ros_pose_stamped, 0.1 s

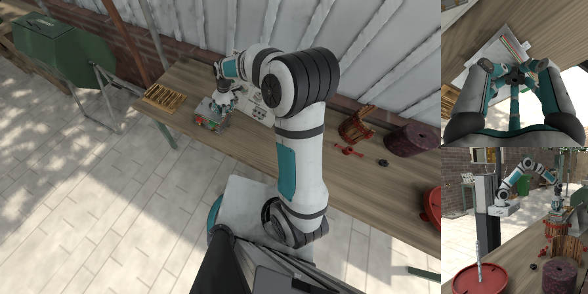R 522 356 129, 1 1 -100, -98 22 0, 35, tips 0 -23 145, 25 -7 146, 15 22 146, -15 22 146, -24 -8 146. Base. Camera 0 207 778, 42 13 -90, 29 -96 0
pose: {position: {x: 0.5220, y: 0.3559, z: 0.1290}, orientation: {x: -0.624, y: 0.782, z: 0.003, w: 0.006}}
gripper: {position: 0.0349}
thumb: {thumb_x: 0.0000, thumb_y: -0.0233, thumb_z: 0.1453}
index: {index_x: 0.0253, index_y: -0.0070, index_z: 0.1458}
middle: {middle_x: 0.0150, middle_y: 0.0219, middle_z: 0.1462}
ring: {ring_x: -0.0153, ring_y: 0.0215, ring_z: 0.1462}
little: {little_x: -0.0236, little_y: -0.0075, little_z: 0.1460}
base: {forward: 0.0000, left: 0.0000, turn_left: 0.000}

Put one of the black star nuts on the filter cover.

pose: {position: {x: 0.5226, y: 0.3535, z: 0.1259}, orientation: {x: -0.546, y: 0.838, z: 0.000, w: 0.000}}
gripper: {position: 0.0201}
thumb: {thumb_x: 0.0000, thumb_y: -0.0139, thumb_z: 0.1406}
index: {index_x: 0.0094, index_y: 0.0021, index_z: 0.1371}
middle: {middle_x: 0.0032, middle_y: 0.0063, middle_z: 0.1363}
ring: {ring_x: -0.0043, ring_y: 0.0072, ring_z: 0.1381}
little: {little_x: -0.0067, little_y: -0.0008, little_z: 0.1378}
base: {forward: 0.0001, left: -0.0001, turn_left: 0.000}
